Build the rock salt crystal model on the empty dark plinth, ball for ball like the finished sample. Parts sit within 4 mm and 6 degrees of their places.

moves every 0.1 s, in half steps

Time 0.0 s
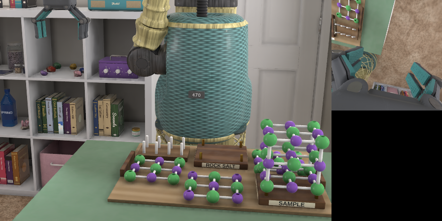C515 R427534579499600500401499515112e502448667

hold
Re488496507
Re471488521
Re458484528
Re461484525
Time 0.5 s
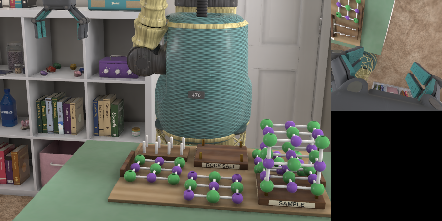C515 R427534579499600500401499515112e497446671

hold
hold
hold
B500500505
B500500519
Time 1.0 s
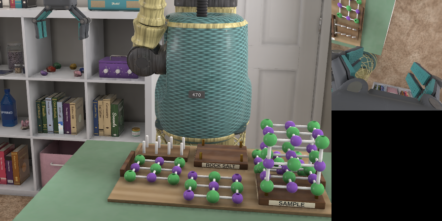C515 R428534578499600500401499514112e494445672

R503498498 B500500537
R508500497 B500500547
R506500498 B500500544
B500500531
R497498502
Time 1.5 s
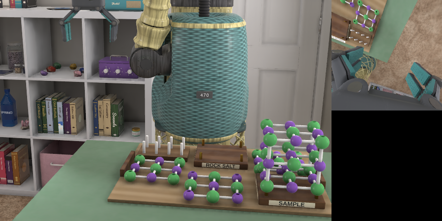C515 R450534564499600500400499500112e502445667

R495500504
hold
hold
hold
R509512495500500500460
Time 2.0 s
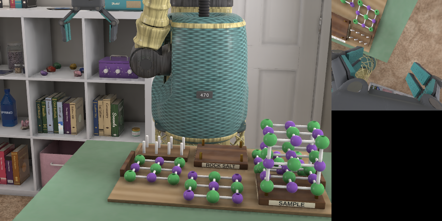C515 R449534564499600500400499500112e502445667

R520528487500502500460
R534548476500504500460
R546564468500506500460
R551574465500506500474
R554578462500504500500e531524452
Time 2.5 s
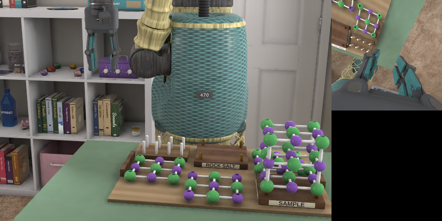C515 R460550556499600500400499504046e506449659

R554578462500504500500e526524452
R556576464500506500500e496516460
R553574463499506498500e492516461
R553576463499506498500e488518456
R556576461499506498500e484520454
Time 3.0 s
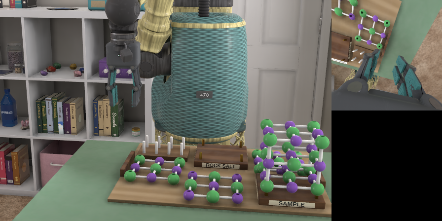C515 R475572546499600501400499510046e508455646

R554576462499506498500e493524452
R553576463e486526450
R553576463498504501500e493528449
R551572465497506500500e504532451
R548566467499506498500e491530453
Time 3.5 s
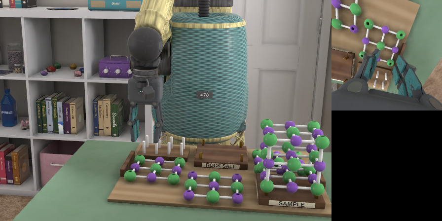C515 R488591537500600500401500514046e507463632

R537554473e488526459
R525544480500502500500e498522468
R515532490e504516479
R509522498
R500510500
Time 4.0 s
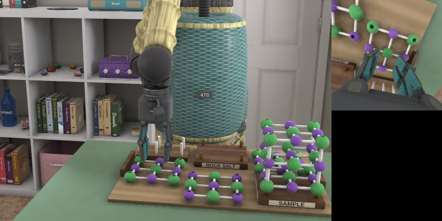C515 R494602532500600501401499516046e506468624

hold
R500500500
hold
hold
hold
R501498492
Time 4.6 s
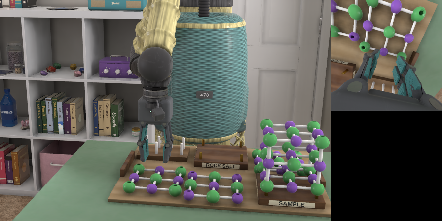C515 R494602532500600500401500516046e506468623

R502496480
R502494473
R502492470498498501500
R501494476
R500498484
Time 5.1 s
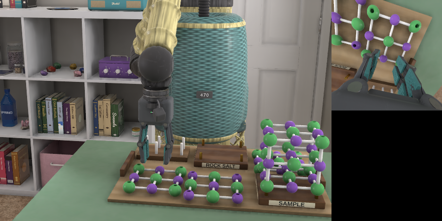C515 R495601526499600500401499515046e506471620

R499506493
R500508497
R502506499
hold
hold
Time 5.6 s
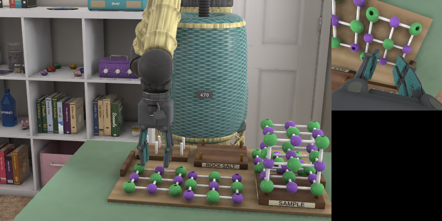C515 R495602525499600500401499515046e506472619

hold
hold
hold
R501498502
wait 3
R502492483
R502486468500498500500
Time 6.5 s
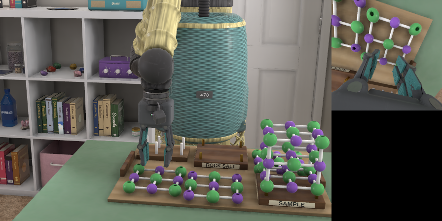C515 R495602523499600500401499515046e506472619

R502488455
R501496453
R500508467
R500516487
hold
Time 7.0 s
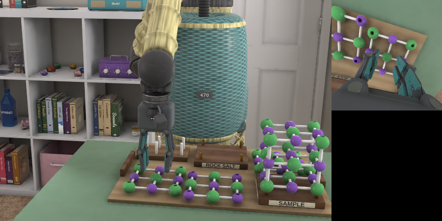C515 R495601514499600500401499514046e505477613

R500502500
hold
hold
R500512500
R500524500
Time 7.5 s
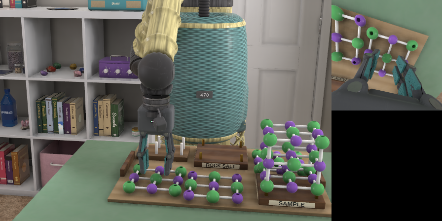C515 R495604514499600500401499514046e505478613

R500534500
R500538500
R498532501
R500522500
R500510500
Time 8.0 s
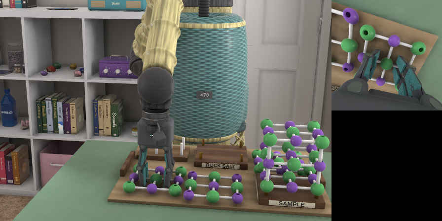C515 R495612514499600500401499514046e504481609

hold
hold
R501500502500500500460
R501500502500500500460
R500500500500500500460
R500500500500500500474
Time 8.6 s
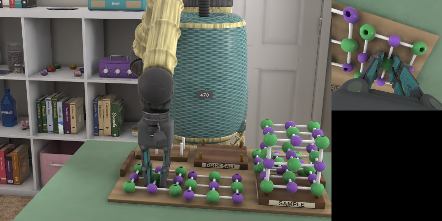C515 R495612514499600500401499514025e504481609

hold
hold
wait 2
R500482500
R500460500e508484517
R501428502
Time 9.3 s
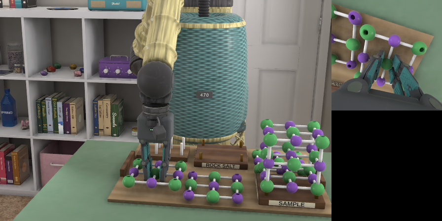C515 R495608514499600500401499514024e505480610

R507406505
R520406519
R540422535e498452555
R562458553e501458553
R573492567e502464547
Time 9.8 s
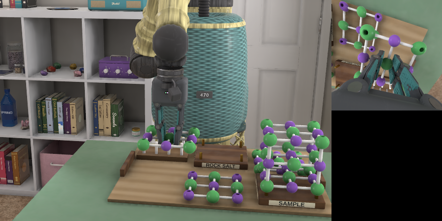C515 R505588523499600499401499514024e506468624

R577512572502498499500e508472542
R577518572e503474536
R578522573e492478529
R579522570e495480527
R576520567e499484524
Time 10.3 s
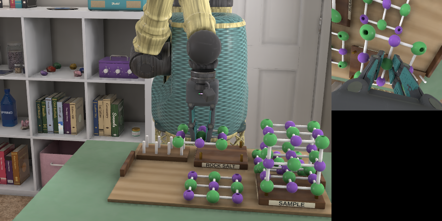C515 R524593541499600500401499513024e508461634

R571518564e500488520
R558514554500498500500e501492517
R546512542e491494507
R532508531e490496500
R519506518
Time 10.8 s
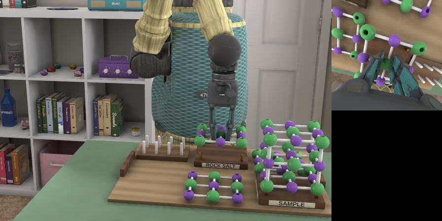C515 R539597555499600499401499513024e508459638

R510508510
R502510503
R500508500
hold
hold
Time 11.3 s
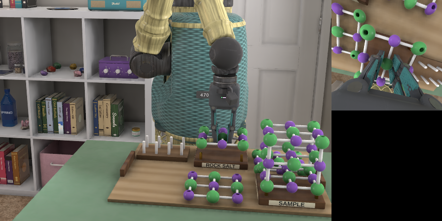C515 R540599556499600500401499513024e508459637

R500498500
hold
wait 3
R499508508
R498516517500502500500
R500512513
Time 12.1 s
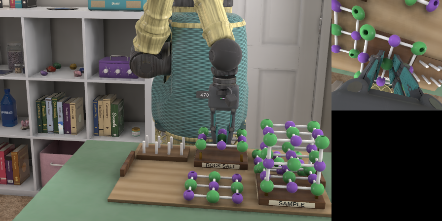C515 R539601557499600500401499513024e509459638

R501506504
R498508501
R498514501
R500518500
R500518500
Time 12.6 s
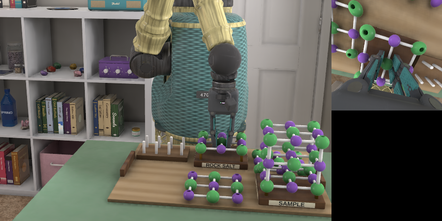C515 R539604558499600500401499513024e509460636

R500514500
hold
hold
R500500500500500500519
hold
